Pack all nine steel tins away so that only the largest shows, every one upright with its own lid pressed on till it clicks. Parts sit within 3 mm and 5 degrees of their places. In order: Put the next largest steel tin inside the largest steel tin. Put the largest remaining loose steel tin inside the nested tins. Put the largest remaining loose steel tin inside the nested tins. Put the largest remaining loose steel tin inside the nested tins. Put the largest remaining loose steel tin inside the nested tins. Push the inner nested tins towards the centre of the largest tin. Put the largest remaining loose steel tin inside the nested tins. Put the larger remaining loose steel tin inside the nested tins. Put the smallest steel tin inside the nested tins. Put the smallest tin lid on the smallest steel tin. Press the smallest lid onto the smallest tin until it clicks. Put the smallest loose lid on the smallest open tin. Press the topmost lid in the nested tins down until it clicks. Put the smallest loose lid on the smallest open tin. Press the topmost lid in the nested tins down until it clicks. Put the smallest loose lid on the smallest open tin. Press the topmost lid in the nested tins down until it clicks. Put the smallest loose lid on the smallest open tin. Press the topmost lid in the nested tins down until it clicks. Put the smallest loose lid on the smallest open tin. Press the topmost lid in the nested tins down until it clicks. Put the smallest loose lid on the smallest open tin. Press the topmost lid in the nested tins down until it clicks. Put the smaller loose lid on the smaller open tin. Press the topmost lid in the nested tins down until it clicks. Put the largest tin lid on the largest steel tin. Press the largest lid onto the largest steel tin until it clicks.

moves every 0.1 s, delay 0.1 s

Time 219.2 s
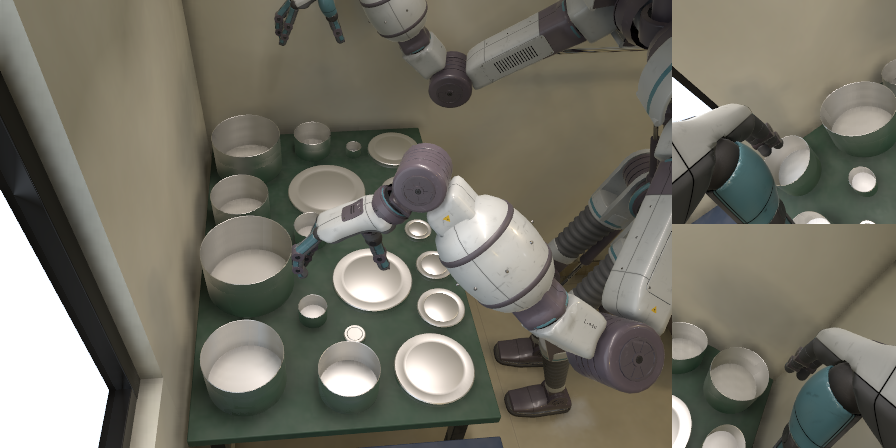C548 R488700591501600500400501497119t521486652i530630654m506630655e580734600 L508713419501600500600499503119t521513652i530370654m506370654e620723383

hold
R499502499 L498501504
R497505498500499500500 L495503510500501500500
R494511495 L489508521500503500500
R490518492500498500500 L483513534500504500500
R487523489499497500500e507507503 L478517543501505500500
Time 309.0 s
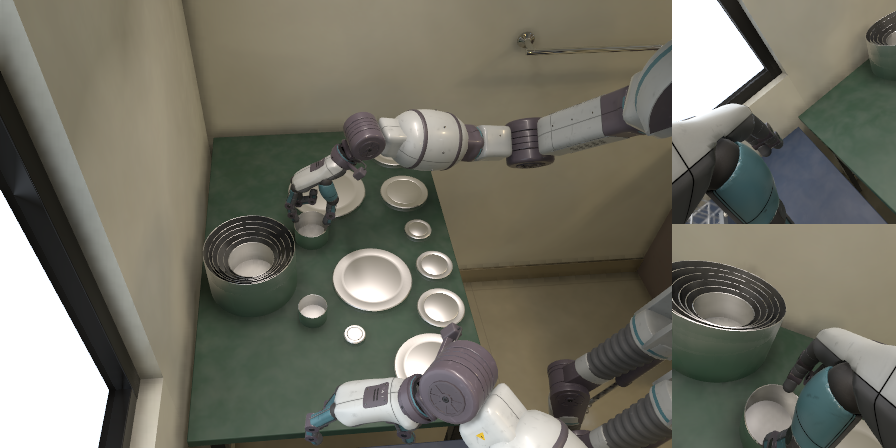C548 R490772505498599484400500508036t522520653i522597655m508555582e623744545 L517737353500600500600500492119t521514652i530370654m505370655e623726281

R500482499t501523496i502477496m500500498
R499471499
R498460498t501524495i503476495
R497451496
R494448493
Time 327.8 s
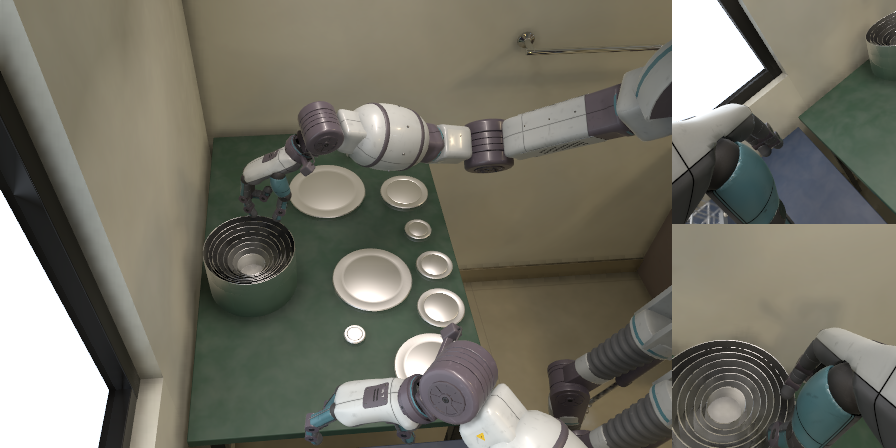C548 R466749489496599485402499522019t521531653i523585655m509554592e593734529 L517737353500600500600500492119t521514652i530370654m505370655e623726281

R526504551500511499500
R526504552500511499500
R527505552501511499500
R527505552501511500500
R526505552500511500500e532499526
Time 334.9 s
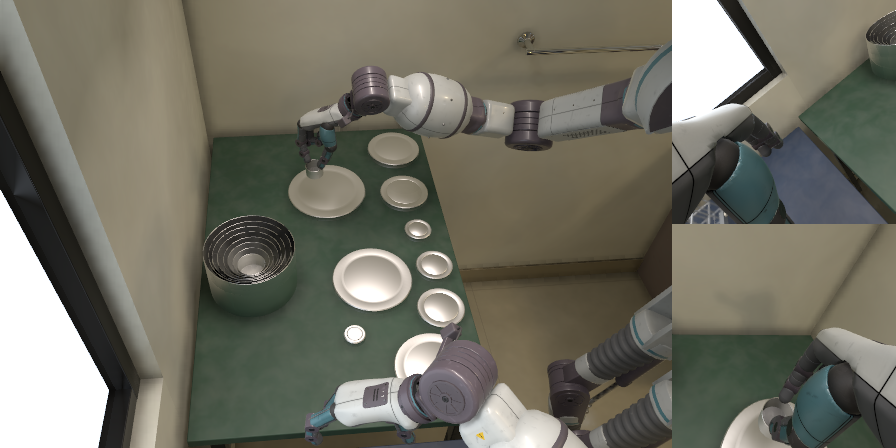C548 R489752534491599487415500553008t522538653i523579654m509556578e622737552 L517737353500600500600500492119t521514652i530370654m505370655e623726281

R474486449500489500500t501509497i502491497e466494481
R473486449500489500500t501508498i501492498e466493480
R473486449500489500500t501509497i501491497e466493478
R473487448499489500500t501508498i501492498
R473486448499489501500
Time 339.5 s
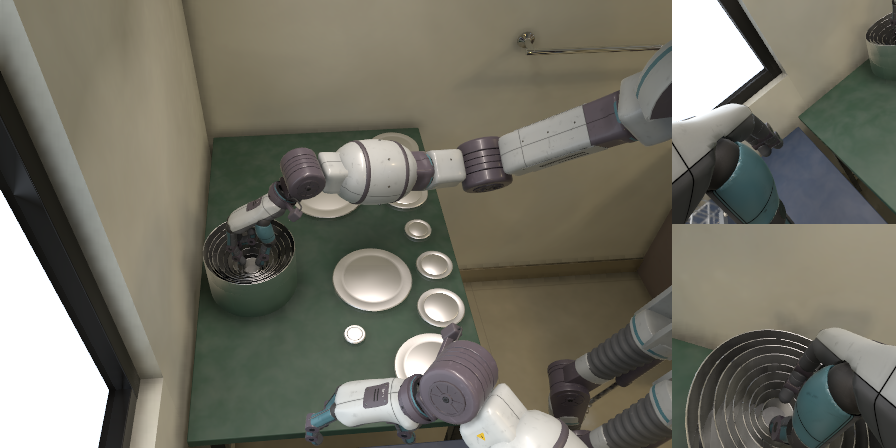C548 R457770469498598481400500508009t522538652i523578654m509556579e590738517 L517737353500600500600500492119t521514652i530370654m505370655e623726281

R500496500t500501500i500499500m500499501
R500485500t500499500i500500499m500499503
R500472500t500501500i500499500m500499504
R500459500t500500501m500499504
R500455500t500503500i500497500
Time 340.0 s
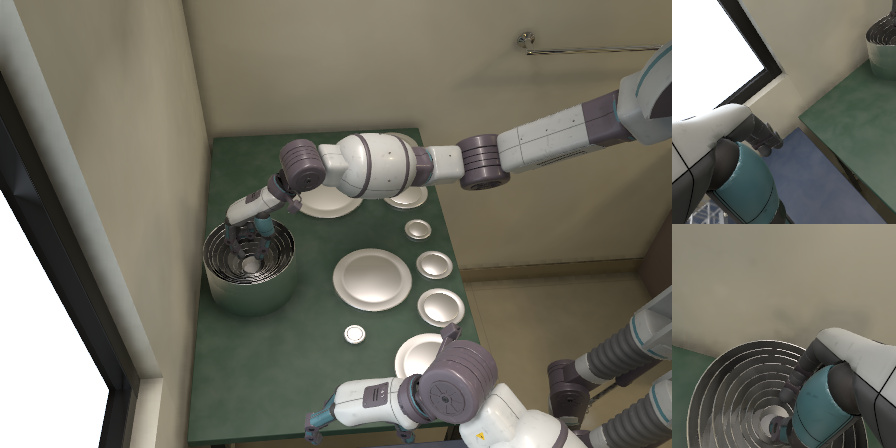C548 R457762469498598481400500508008t522538652i523578654m509555582e589737518 L517737353500600500600500492119t521514652i530370654m505370655e623726281

R500462500t500498501i500502501m500500506
R500475500
R500489500
Rm499500503
hold
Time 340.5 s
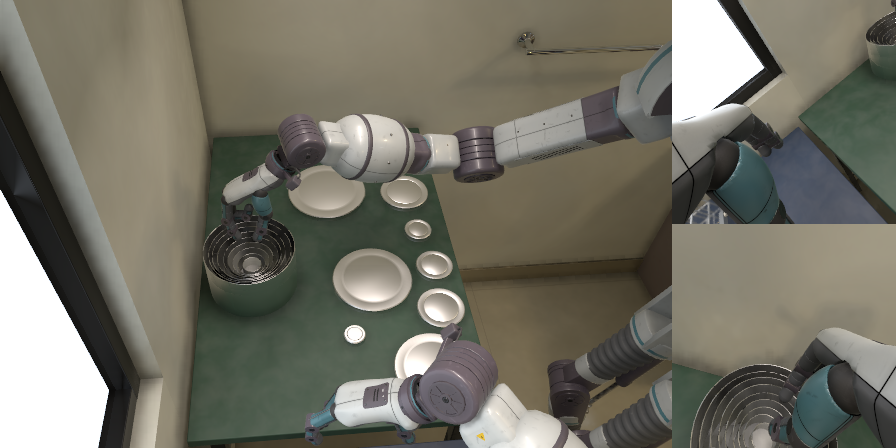C548 R457748469498598481400500508010t522537654i523580655m509555588e585732519 L517737353500600500600500492119t521514652i530370654m505370655e623726281

Rm500500503
Rt505501500i500504500m500500503
Rt535517496i499523501m499502521
Rt557539481i503564490m497531554
Rt555560461i510578476m496594555
Rt524567448i510567465m499627511
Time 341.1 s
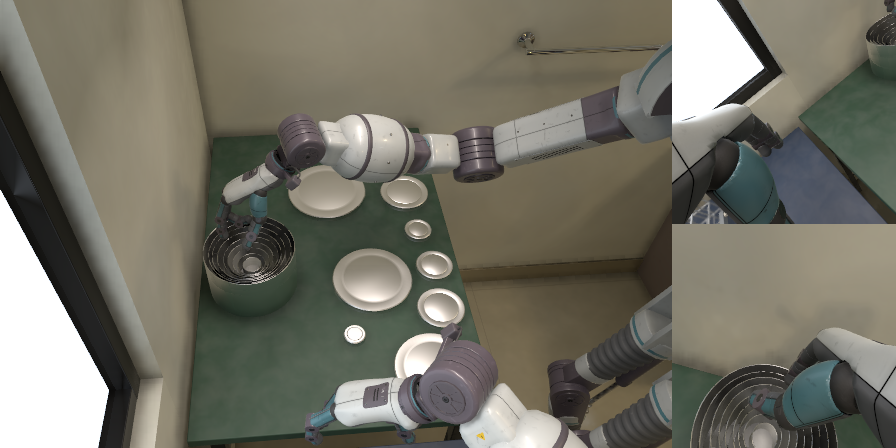C548 R457748469498598481400500508016t570562644i524626653m506569635e585732519 L517737353500600500600500492119t521514652i530370654m505370655e623726281

Rt495555455i511535473m501598478
Rt489530474
Rt493509494i502499501m501509492
Rt498490508i493472524m499474518
Rt492473517i488432537m499416524
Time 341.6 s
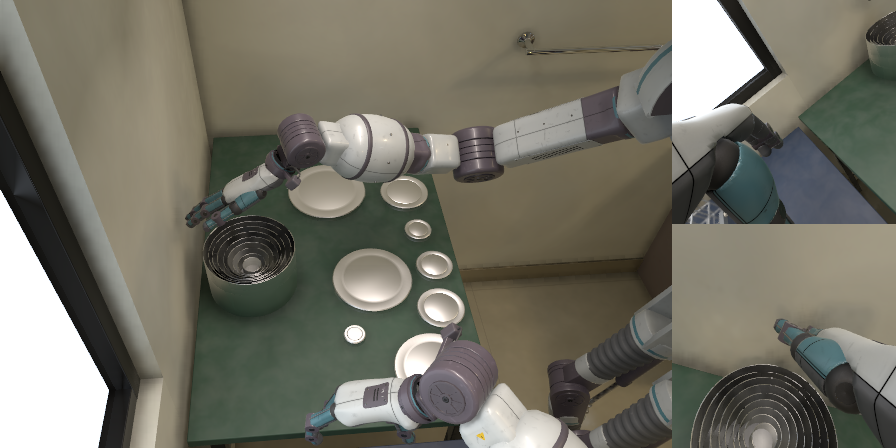C548 R457748469498598481400500508035t579625593i536674624m506686630e585732519 L517737353500600500600500492119t521514652i530370654m505370655e623726281

Rt478458515i490401527m501380484
Rt463449502i496421509m503404448
Rt465457492m503456448
Rt475472492i501486497m501491476
Ri501495499m500497491
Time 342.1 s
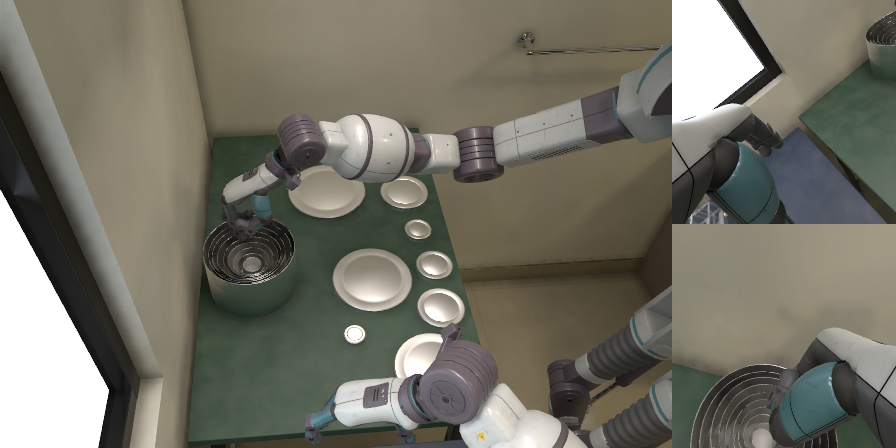C548 R457748469498598481400500508000t539563604i524569656m508555600e585732519 L517737353500600500600500492119t521514652i530370654m505370655e623726281

Rt496497498i501496499m500500494
R500499500501500500500t498498498i501494499
R501497500502500500500
R501499500504500500500i500498499
R501504499507500499500i500498499
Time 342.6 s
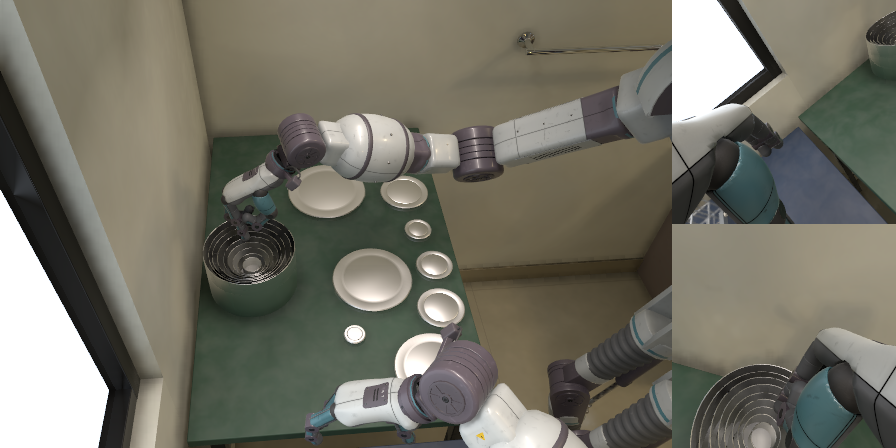C548 R457748469498598482400500508000t530555600i526561654m508554593e585732519 L517737353500600500600500492119t521514652i530370654m505370655e623726281

R501514498509500499500
R500525498510500499500
R500533499509500499500i500501500
R500535499506500499500
R501534500504500499500
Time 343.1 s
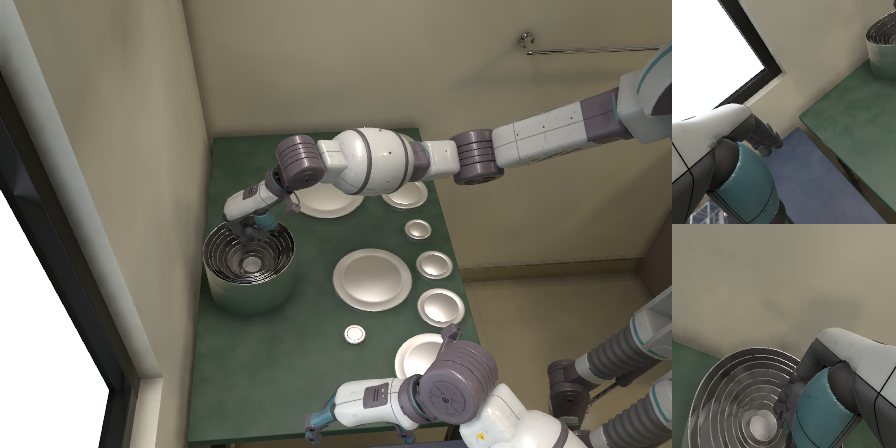C548 R457759469500600497400500508000t530554600i526560654m508554593e584732517 L517737353500600500600500492119t521514652i530370654m505370655e623726281

R501533500
R500527500
R500519500
R500510500
R500504499
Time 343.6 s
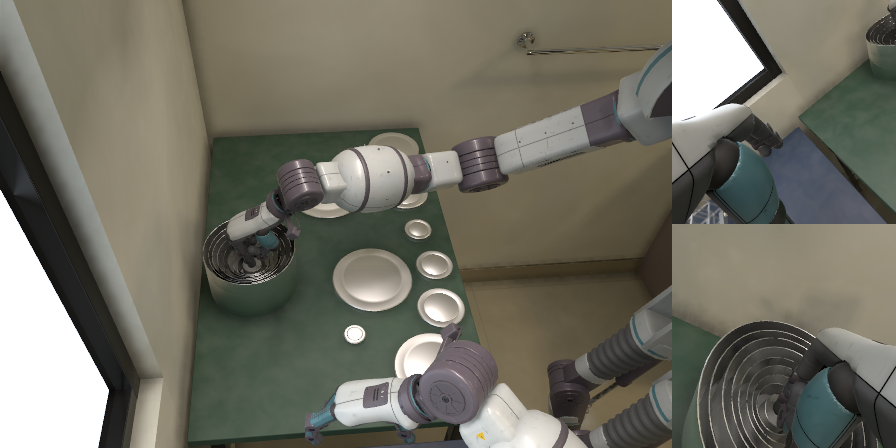C548 R458772470501600500400501508000t530554600i526560654m508554593e587736515 L517737353500600500600500492119t521514652i530370654m505370655e623726281

R500500497
R501499497
R501500496
R500500497
R500500496
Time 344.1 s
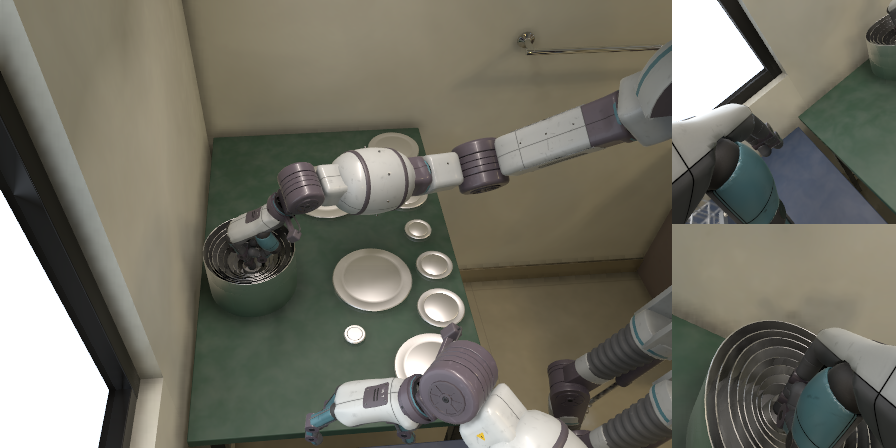C548 R458772468500600500400501508000t530554600i526560654m508554593e587737514 L517737353500600500600500492119t521514652i530370654m505370655e623726281

R500499497
R501500497
R500500498
R500500498
hold
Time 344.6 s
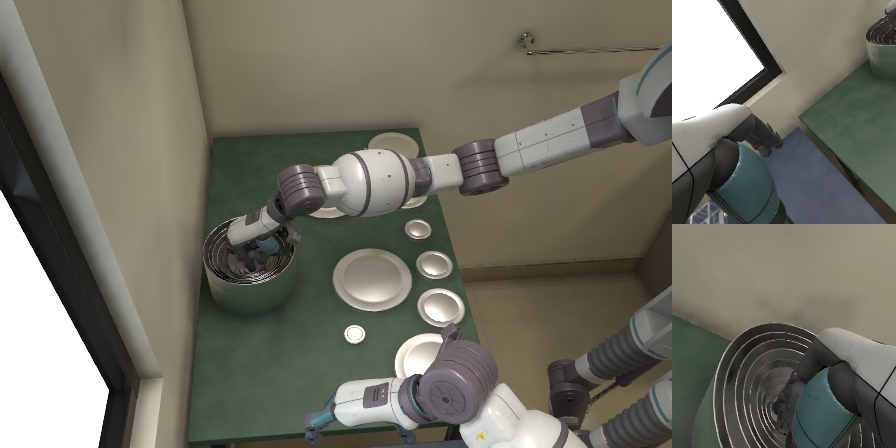C548 R458772467501600500400501508000t530554600i526560654m508554593e587737513 L517737353500600500600500492119t521514652i530370654m505370655e623726281

R500500501
R500499503
R500499504
hold
hold
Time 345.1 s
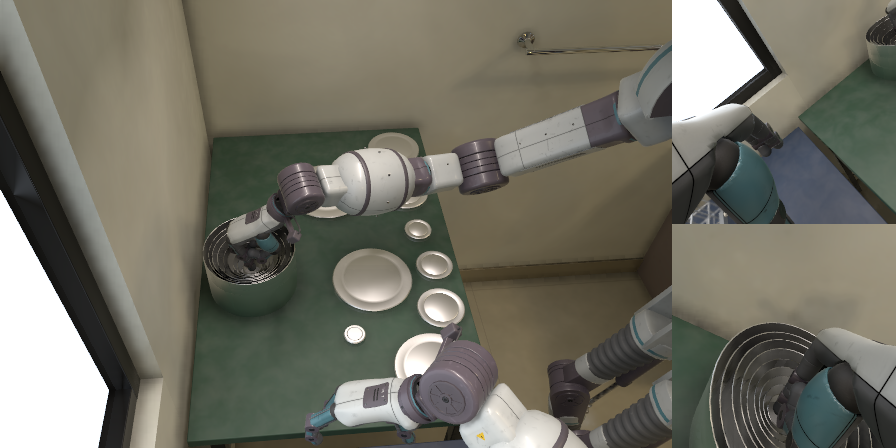C548 R458772468500600500400500508000t530554600i526560654m508554593e587737514 L517737353500600500600500492119t521514652i530370654m505370655e623726281

hold
R500495500
R500488501e497495505
R500477502
R500469502
R500463502
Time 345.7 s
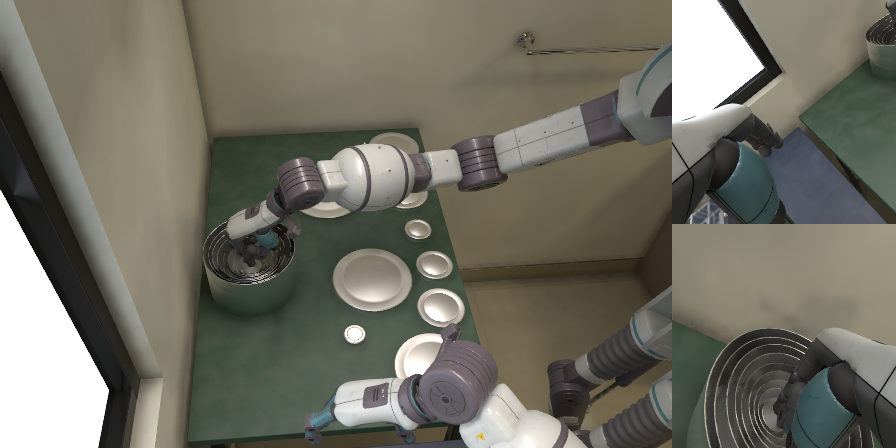C548 R458767468500600500400500508000t530554600i526560654m508554593e586735515 L517737353500600500600500492119t521514652i530370654m505370655e623726281

R501464502
R500473502
R500482502
R500493502
hold
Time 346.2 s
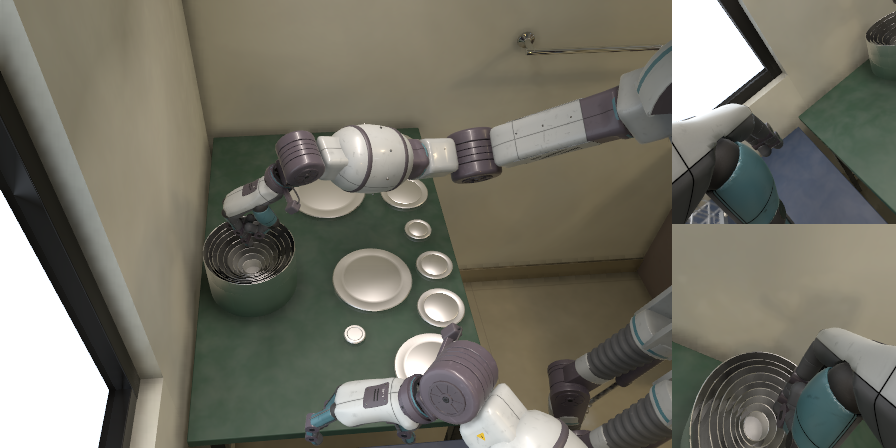C548 R458752469500600500400500508000t530554600i526560654m508554593e582731517 L517737353500600500600500492119t521514652i530370654m505370655e623726281

hold
hold
Rt500501502i499505501
Rt499499519i497521505
Rt495480545i496539505
Rt493446549i496559499
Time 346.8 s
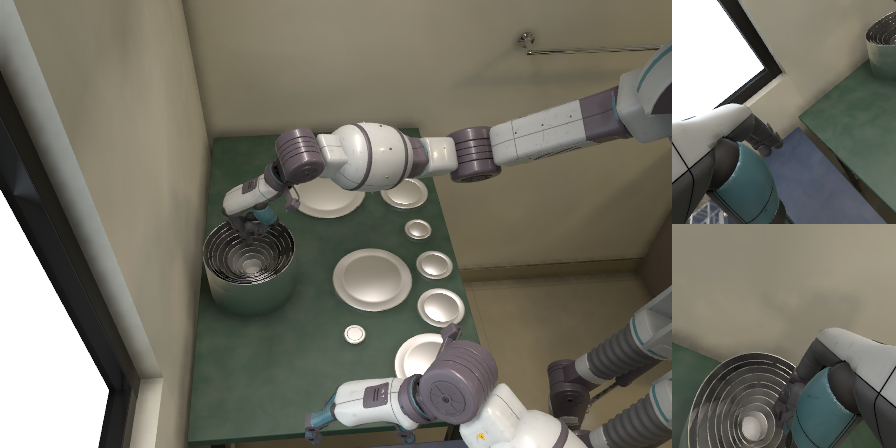C548 R458752469501600500400501508000t530554605i525565655m508554593e582730517 L517737353500600500600500492119t521514652i530370654m505370655e623726281

Rt494440531i499546497
Rt497456508i500532494
Rt499479498i500515496
Rt499491498
hold
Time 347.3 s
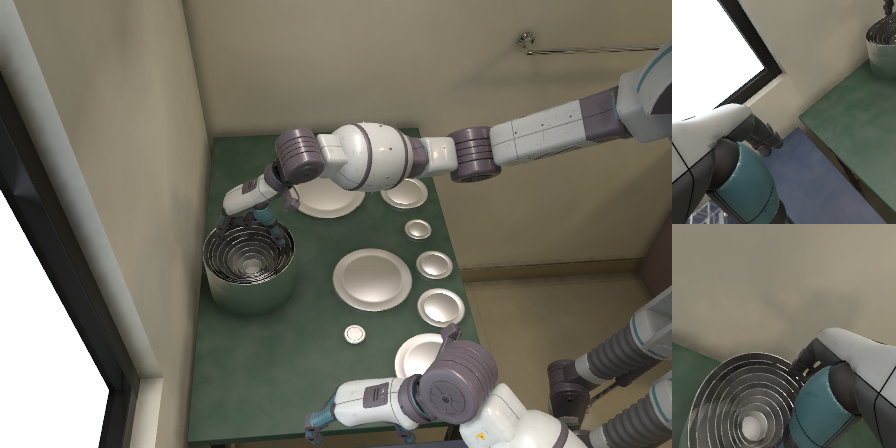C548 R458752469501600500400501508080t522491653i522628653m508554593e582730517 L517737353500600500600500492119t521514652i530370654m505370655e623726281

hold
R503494497500499500500t500507501i500497501
R509489493500498500500t500511501i500493502
R521488485499495500500t500512501i500490502
R533493478498491500500t500510500i500490501e514509510
R542499472498489499500t500510500i500491500
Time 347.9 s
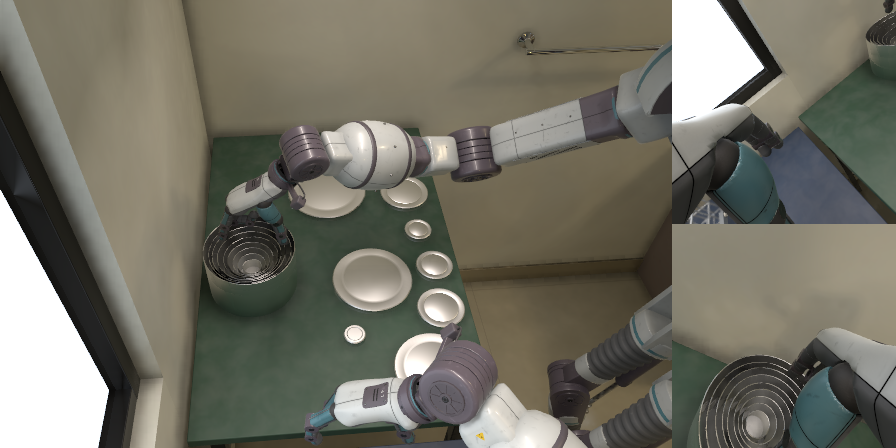C548 R462748466500600499400500505071t522497653i522622655m508554593e583731518 L516737353500600500600500492119t521514652i530370654m505370655e623726281

R545502470497488499500t500510500i500491500
R546507469497488498500t500511500i500490500
R546507469497487498500t500511500i500489500
R546507469497487498500t500510500i500489500
R546509469496488498500t500510500i500490500
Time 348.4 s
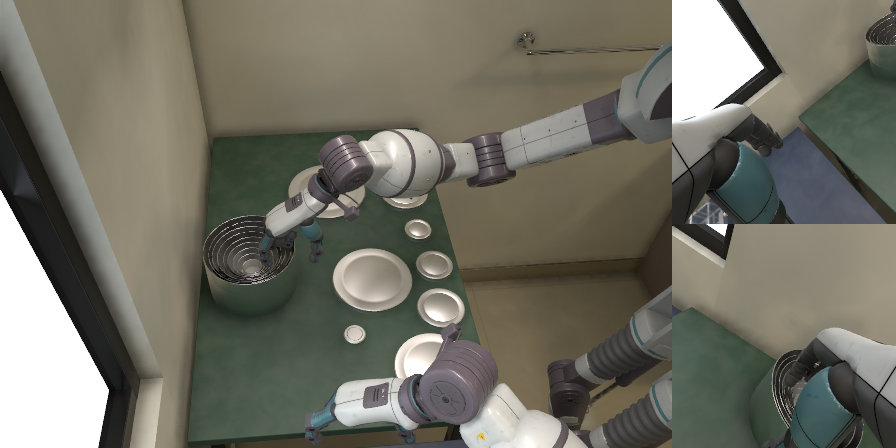C548 R484749451501600496401501484046t521513653i522606655m508554593e594739522 L517737353500600500600500492119t521514652i530370654m505370655e624726281

R546513469496488499500t500509500i500490500
R544516470496488499500t500508500i500490500e522514505
R541523472497489499500t500505499i500492499m500500499
R536530476497490499500t500498500i500499500m501500500
R526539482498493499500t500499500i500498500m500500501
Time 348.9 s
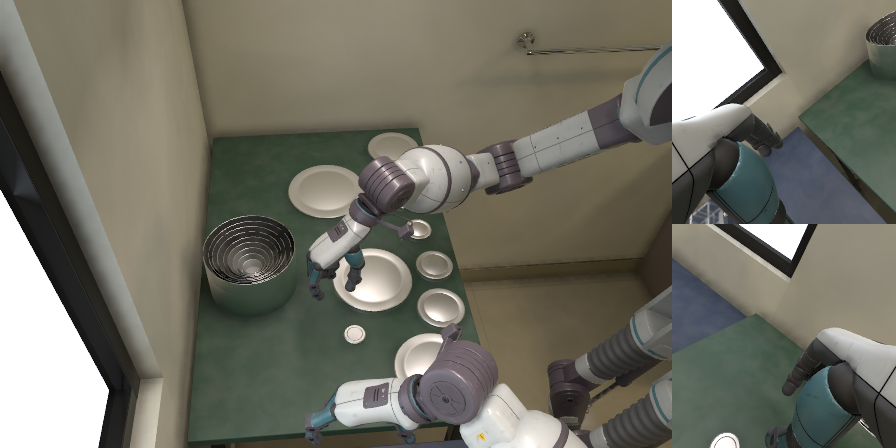C548 R507756436503600491407500464025t521527653i522590655m508554593e605747524 L517737353500600500600500492119t521514652i530370654m505370655e623726281

R515541490498496499500t500504499i500494499m499500500
R506534496499498499500t501518496i502481496m500500497
R502524500t500501500i500501500m500501500
R500511500i499506501m500500501
R500504500
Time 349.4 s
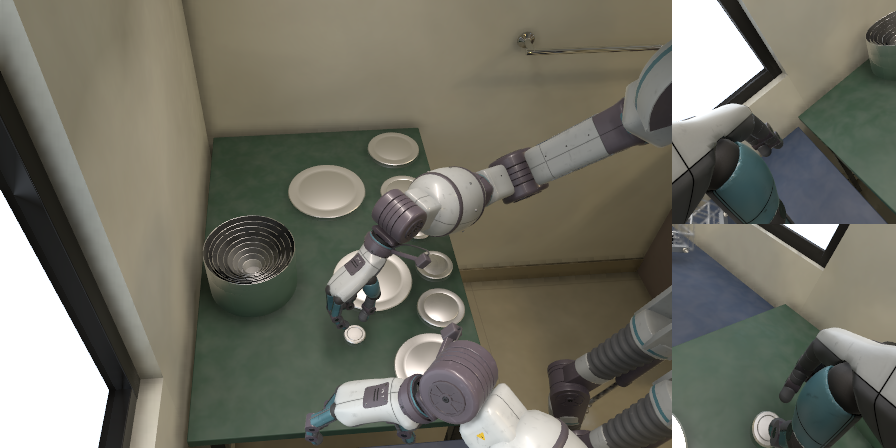C548 R515773431506599489410500457011t522536651i524579653m509554591e615753524 L517737353500600500600500492119t521514652i530370654m505370655e623726281

hold
hold
R500502501
R501505502
R502511503
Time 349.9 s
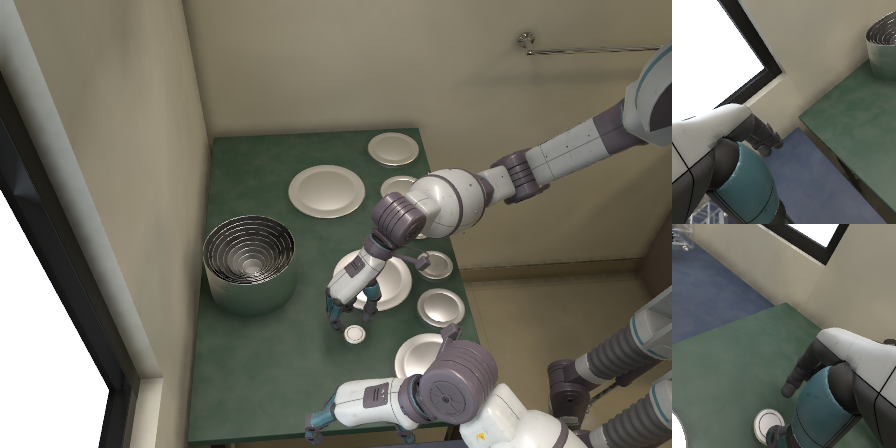C548 R515775431505599489410500457023t521527653i522588654m508554593e615753524 L517737353500600500600500492119t521514652i530370654m505370655e623726281

R502516503
R501518502
R500517501
R500513500
R500509500
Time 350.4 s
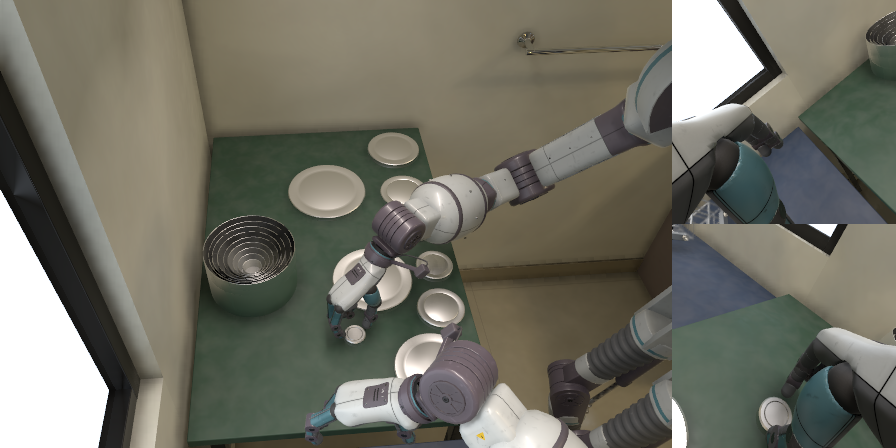C548 R516782432506599489410500457023t521527653i522588654m508554593e619754524 L517737353500600500600500492119t521514652i530370654m505370655e623726281

R500504500
hold
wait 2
Rt500507499i500495499m500500499
Rm500500497
hold
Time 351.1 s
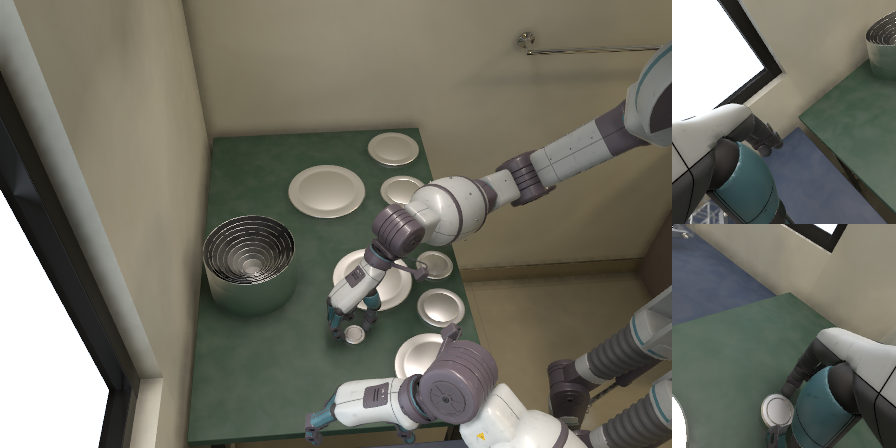C548 R516784432505599489410500457023t521528653i522588654m508554592e619755524 L517737353500600500600500492119t521514652i530370654m505370655e623726281

Rm500500497
hold
R500501500
R500500500
hold
R500499500
hold
R500499500
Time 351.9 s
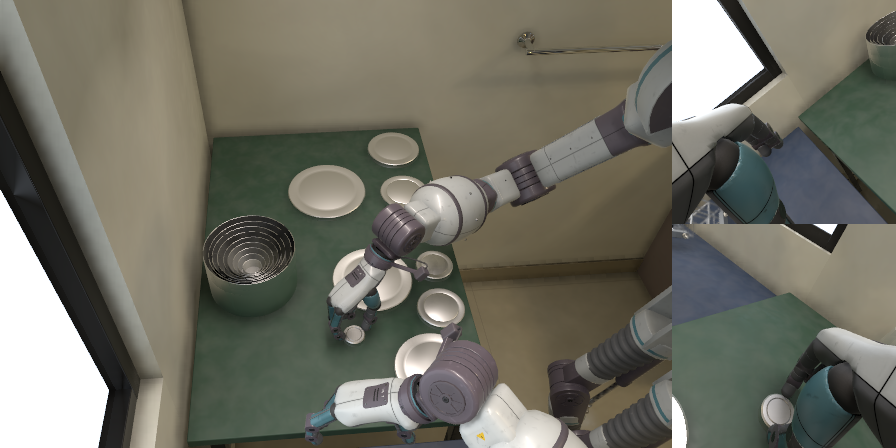C548 R516783432505599489410500457021t521529653i522588654m508554589e619755524 L517737353500600500600500492119t521514652i530370654m505370655e623726281

Ri500497500m500500499
R500499500t500504500i500496500
R500499500t501505500i501495500m500500499
R500499500t501506499i501494499m500500499
Rt500507499i501493499m500500498
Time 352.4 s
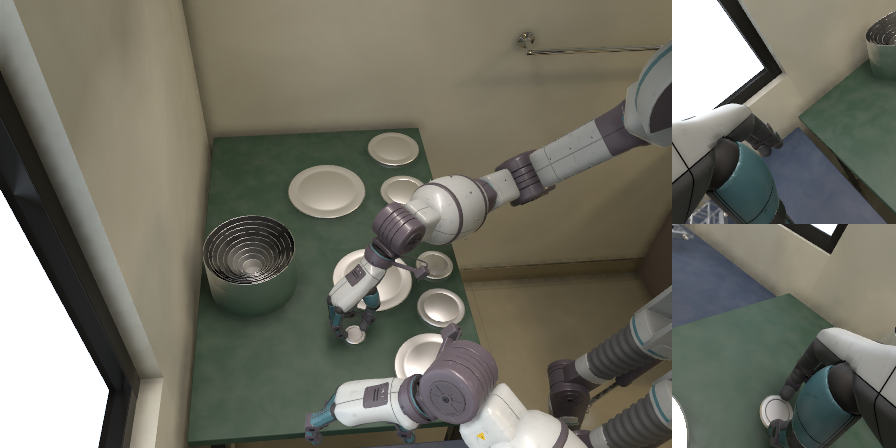C548 R516782432505599489410500457012t522535652i523582654m508554587e619755524 L517737353500600500600500492119t521514652i530370654m505370655e623726281

Rt500507499i501493499
Rt500508498i501492498m500500498
Rm500500497
R500497500m500500496
R500492500m500500496
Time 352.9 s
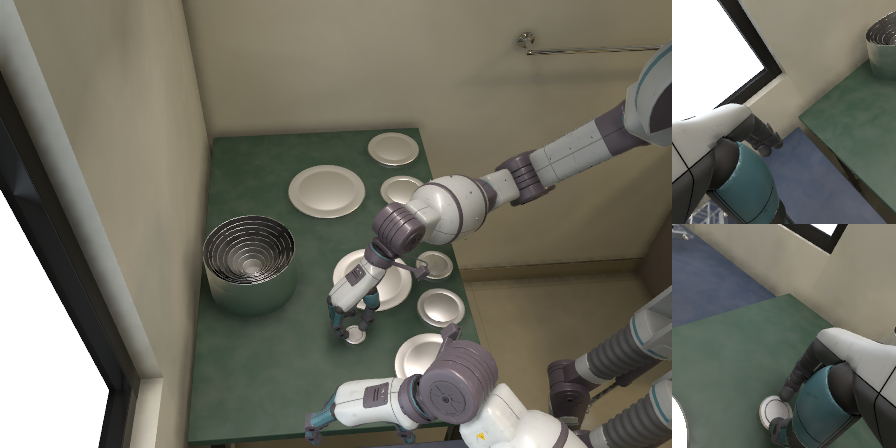C548 R516782432506599489410500457010t522537652i523581654m509554584e619755524 L517737353500600500600500492119t521514652i530370654m505370655e623726281

R499482500m500501497
R499470500m500501498
R495458502500501500500
R490451506500503500500
R483450511500505500500t501509498i501491498m500501499
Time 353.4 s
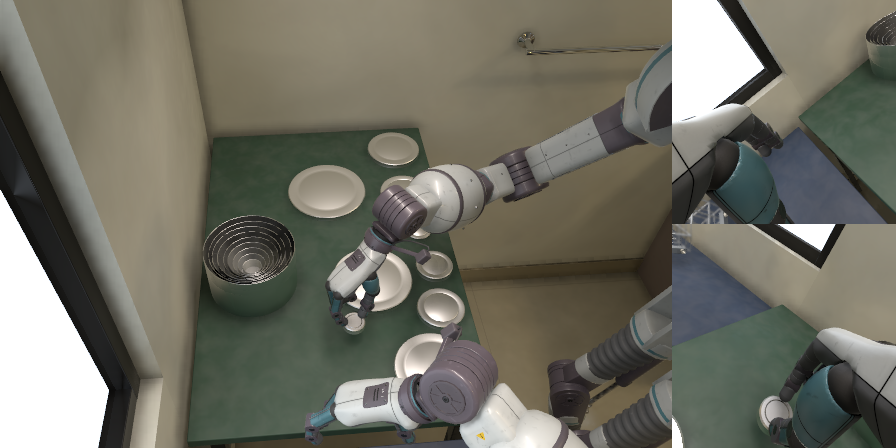C548 R514768433505599489409500458011t522536652i523581654m509555580e615752525 L517737353500600500600500492119t521514652i530370654m505370655e623726281

R475454517500506500500t501507498i501493498
R467462521500508499500
R459471526500510499500
R455481529500512500500
R453488530500513501500
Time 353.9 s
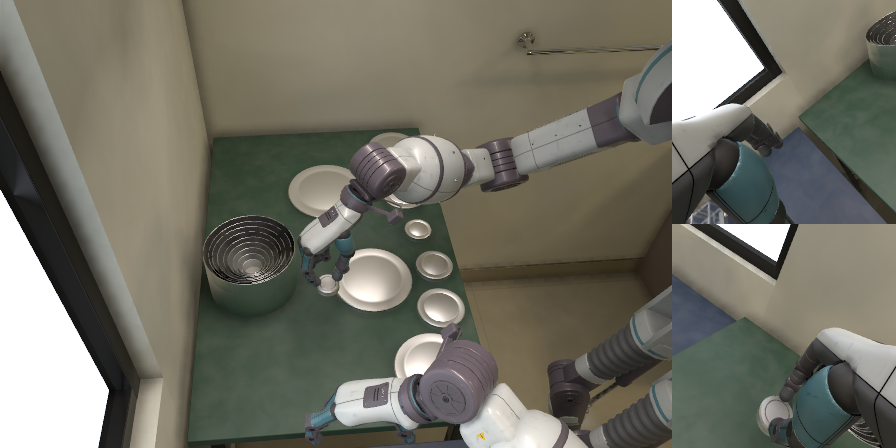C548 R498749443504599488404501472012t522536652i523580654m509556579e602744524 L517737353500600500600500492119t521514652i530370654m505370655e623726281

R453493530500513501500t501510498i501490498
R452495531500513501500t501513497i502488497e480485497
R452496532500512501500t501515496i502485496
R452497532501512501500t502518495i503483495
R455499529501512501500t502520494i503480494
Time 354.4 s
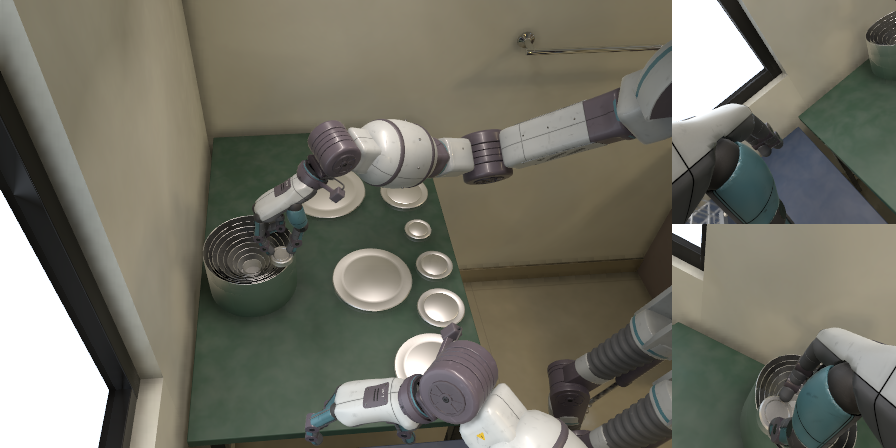C548 R474745459502599487400501493011t522537652i523580654m509556579e591737522 L517737353500600500600500492119t521514652i530370654m505370655e623726281

R460501525501511501500t502521493i503479493
R470505519500508501500
R482507512500505501500
R491507506501503501500
hold
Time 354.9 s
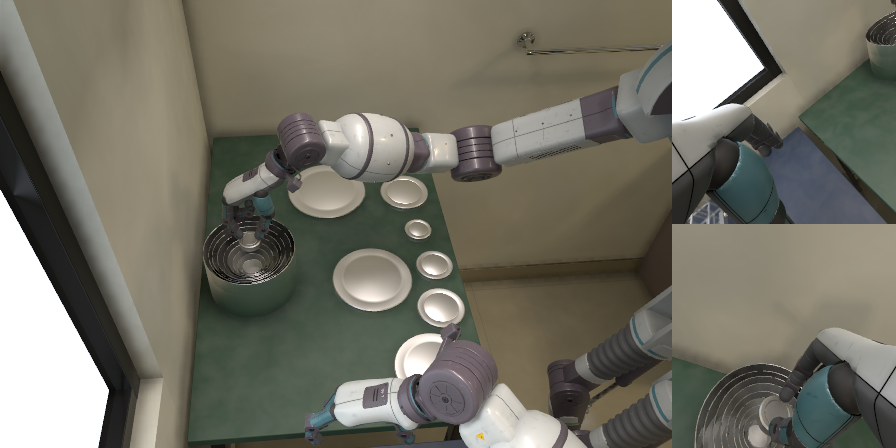C548 R458747469500599486400501507011t522537652i523580654m509556579e583731518 L517737353500600500600500492119t521514652i530370654m505370655e623726281

Rt501515496i502485496m500500499
R501501500500500501500t500508498i501492498
R500501500t501507498i501493498
hold
R499502500
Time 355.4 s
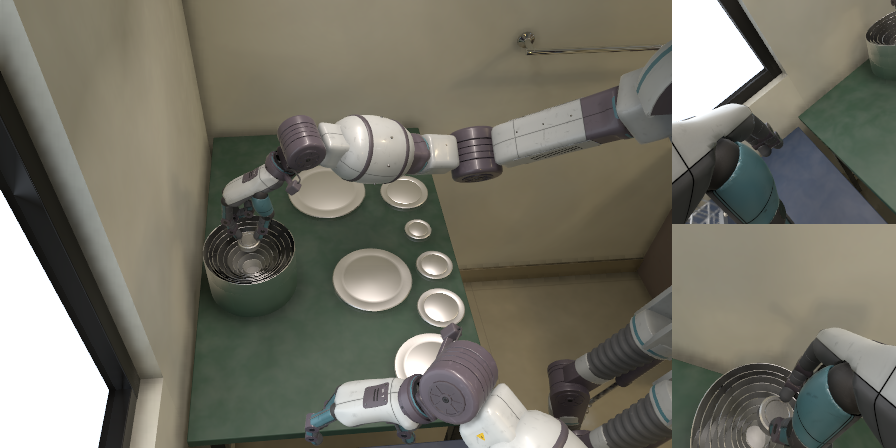C548 R458747469499599487400500508011t522537652i523580654m509556578e584731518 L517737353500600500600500492119t521514652i530370654m505370655e623726281

R499506501
R499514502
R498522502
R499529502
R499530501
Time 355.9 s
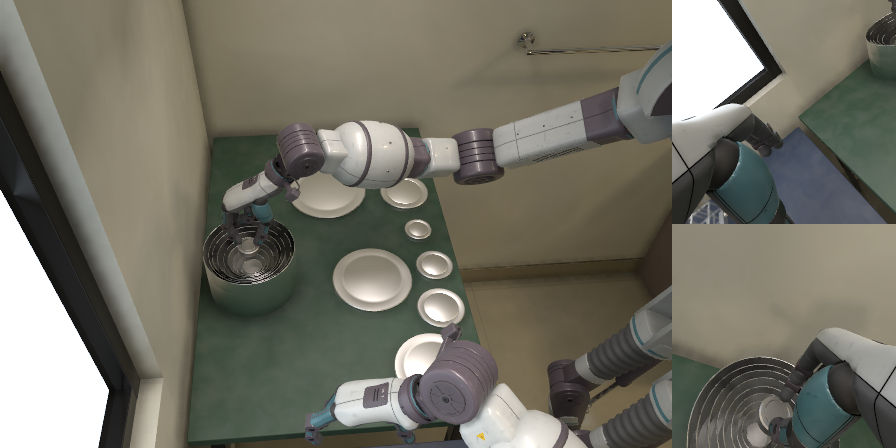C548 R457754470499599487400500508011t522537652i523580654m509556578e585733518 L517737353500600500600500492119t521514652i530370654m505370655e623726281

R500526500
R500518500
R500510500
hold
hold
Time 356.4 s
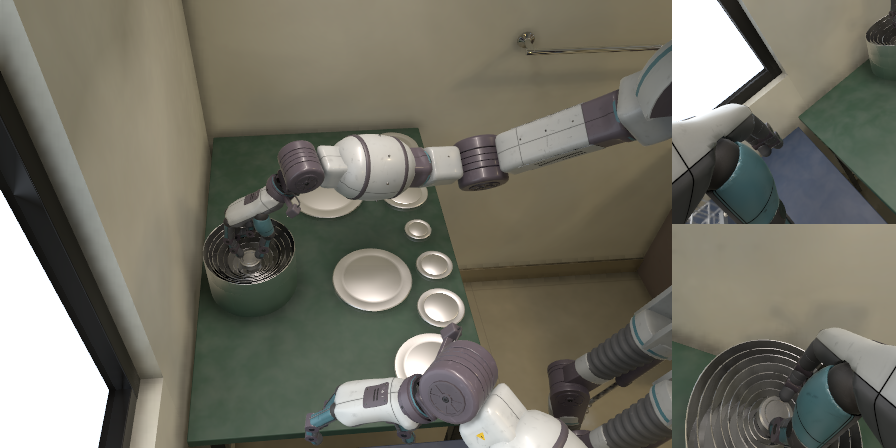C548 R457764470499599487400500508011t522537652i523580654m509556578e588736516 L517737353500600500600500492119t521514652i530370654m505370655e623726281

hold
R501503497504500500500
R502505494508500499500
R501505492511500499500t500509498i501492498
R500503494511500499500t500507498i501493498e492493496
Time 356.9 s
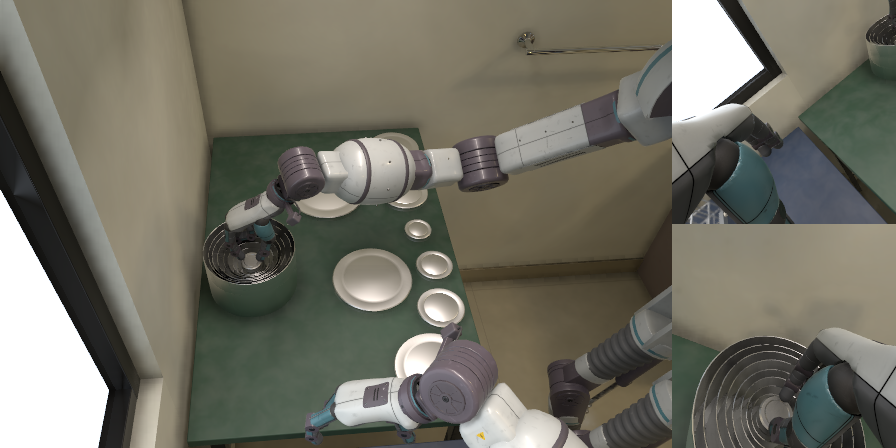C548 R457765469499600494400500508011t522537652i523580654m509556578e587736515 L517737353500600500600500492119t521514652i530370654m505370655e623726281

R500504496507500499500
R500505499503500500500
R500506502
R500502503
R500499503
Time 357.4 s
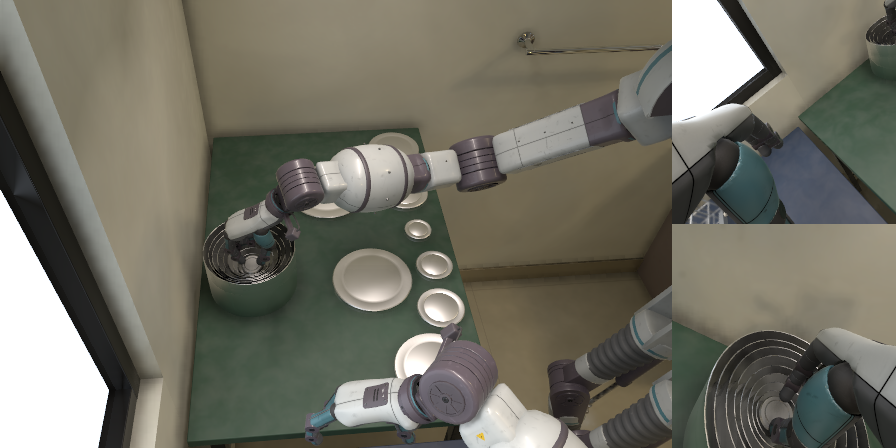C548 R457768468500600503400499508011t521536652i523580654m509556578e585735514 L517737353500600500600500492119t521514652i530370654m505370655e623726281

R500501502499500500500
R500502504493500500500
R500502506488500501500
R501503506487500501500t501509498i501492498
R501503504490500501500t501508498i501493498
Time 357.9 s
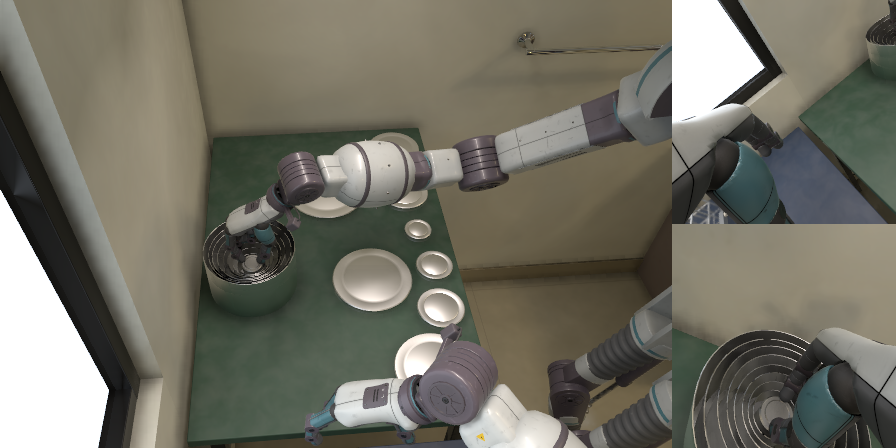C548 R457768470499600492400500508011t521536652i523580654m509556578e587736516 L517737353500600500600500492119t521514652i530370654m505370655e623726281

R500503501
hold
R498500500
R498500502
hold
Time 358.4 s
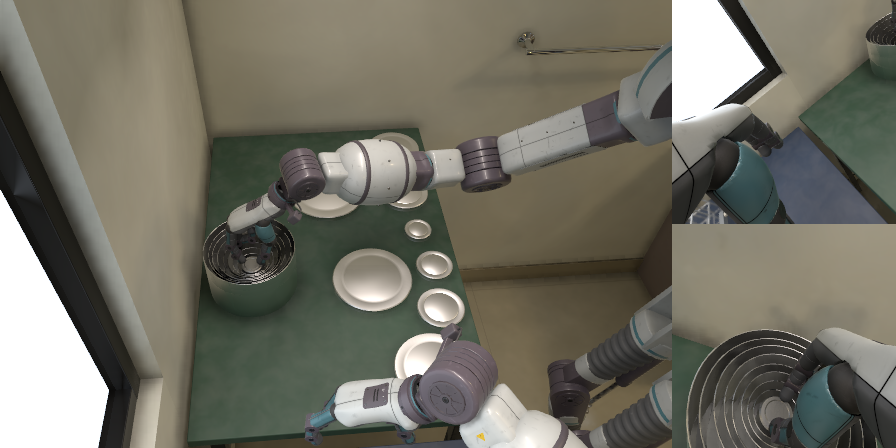C548 R457769470499599486400500508011t522536652i523580654m509556578e589738517 L517737353500600500600500492119t521514652i530370654m505370655e623726281

hold
hold
hold
R499499500t501506499i501495499
Rt501505499i501496499
R500498500t500504499i500497499
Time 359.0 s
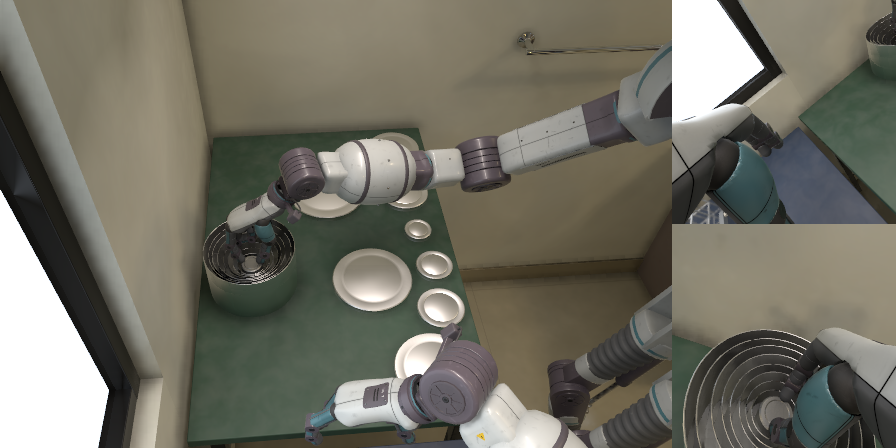C548 R457769470499599486400500508011t522536652i523580654m509556578e589737517 L517737353500600500600500492119t521514652i530370654m505370655e623726281

R501498500t500503499
R500497500t500502500i500498500m500500501
R500497500
R500497500t500503499i500497499
R500497500t500502499i500498499
